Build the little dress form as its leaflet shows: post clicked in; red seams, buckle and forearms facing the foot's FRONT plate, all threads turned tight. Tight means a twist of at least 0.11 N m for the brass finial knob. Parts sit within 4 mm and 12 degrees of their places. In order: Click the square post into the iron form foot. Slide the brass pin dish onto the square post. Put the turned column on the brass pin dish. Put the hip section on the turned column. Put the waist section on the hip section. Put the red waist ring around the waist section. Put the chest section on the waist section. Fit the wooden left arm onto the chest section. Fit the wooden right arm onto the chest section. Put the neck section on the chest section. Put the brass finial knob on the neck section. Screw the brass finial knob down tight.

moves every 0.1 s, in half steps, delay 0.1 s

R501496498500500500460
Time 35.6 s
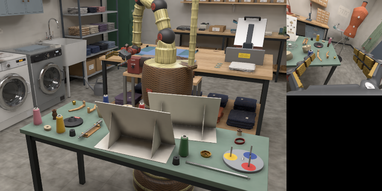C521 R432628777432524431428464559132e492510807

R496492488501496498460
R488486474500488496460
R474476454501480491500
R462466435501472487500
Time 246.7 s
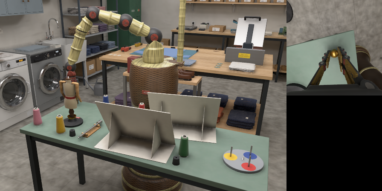C521 R362698733501600500557500582026e410535737

hold
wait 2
R501474503
R502452504
R500430504
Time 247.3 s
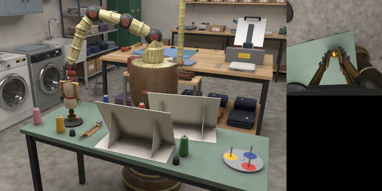C521 R361694733500600500557500582026e411534737

R502420504
R500404504
R502396501
R500396484500496500500
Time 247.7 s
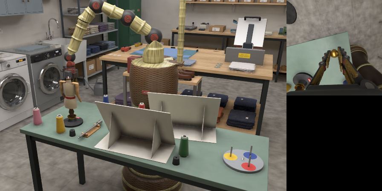C521 R361676734500600500557500582026e417520738

R504402463499488497500
R504412439499480497500
R504424425498472499500
R506432417498470499500
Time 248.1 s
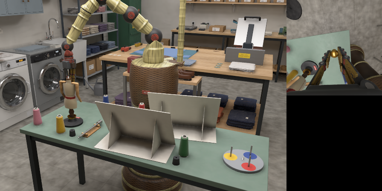C521 R361656724500600500548500588026e426506735

R510434415498470499500
R513436414497472501500
R514436415497472501500
R519436415497470498500
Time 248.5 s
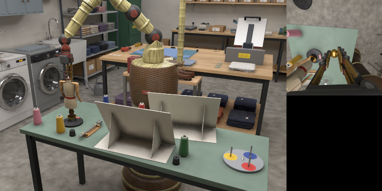C521 R363643705500600499527501596026e434499726

R521436416496470500500
R525438417496472500500
R527436418498472499500
R529436417498472499500
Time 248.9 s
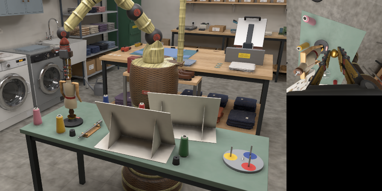C521 R368630686501600498505502600026e442493718

R531436418496472500500
R534438422496472500500
R532442428496472500500
R530450439497476498500
